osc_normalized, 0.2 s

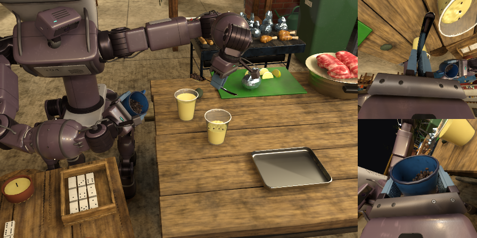R 585 286 115, -80 58 12, 26 53 -80, 77. L 561 575 167, -13 -27 -95, 71 -69 10, 8. Camera 1495 348 684, -82 8 -57, 11 99 -1

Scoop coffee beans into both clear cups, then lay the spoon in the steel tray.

[-0.003, 0.003, 0.000, 0.000, 0.000, 0.000, -0.42, 0.061, -0.137, -0.105, 0.019, -0.012, -0.005, 1.00]
